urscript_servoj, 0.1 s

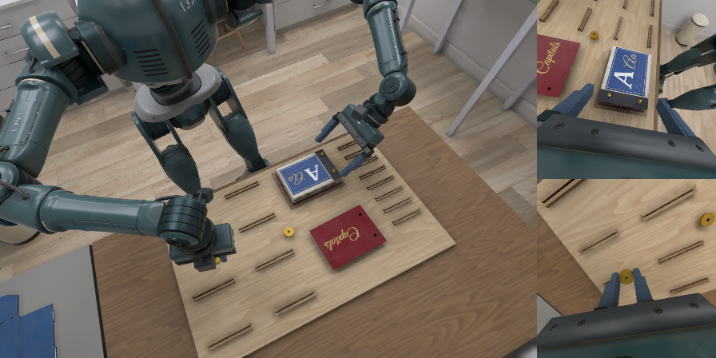R joints 90 35 -93 84 -90 87 -107, 527 -180 95, 0 -1 -100, 41 91 -1, 24. L joints 91 55 -108 86 139 -63 91, 474 197 82, -12 -69 -71, -98 19 -2, 110. Torso joints 388. Base. Camera 750 -141 700, -45 23 -86, 58 81 -8
servoj([1.5629, 0.6106, -1.6230, 1.4644, -1.5777, 1.5248, -1.8609]) # right
rq_move(200) # right
servoj([1.5836, 0.9578, -1.8869, 1.5055, 2.4284, -1.0990, 1.5860]) # left
rq_move(0) # left
set_torso([0.388])
set_base([0.000, 0.000, 0.0000])

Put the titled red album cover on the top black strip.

rq_move(214) # right
servoj([1.5826, 0.9575, -1.8868, 1.5048, 2.4286, -1.0988, 1.5854]) # left
set_base([0.000, 0.000, -0.0027])
